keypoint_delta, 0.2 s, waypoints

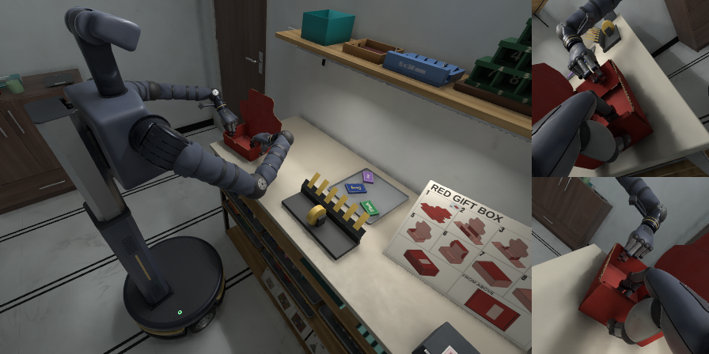R -24 762 1042, -24 94 26, -65 -35 68, 42, tips 15 25 124, 24 81 125, 6 81 125, -10 40 66, -21 39 59. L -177 764 1185, 11 99 -11, -66 16 74, 3, tips 15 -36 123, 19 -54 125, 7 -54 124, -10 -43 56, -22 -42 50. Base. Camera 807, 2 67 74, 100 -2 0

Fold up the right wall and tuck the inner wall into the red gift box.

R500509503498499501507506491t500504499i500496500m500496500r500501498l500501498 L499509501501499495495500502t507469485i501519491m498518489r500500500l500500500 B500500500
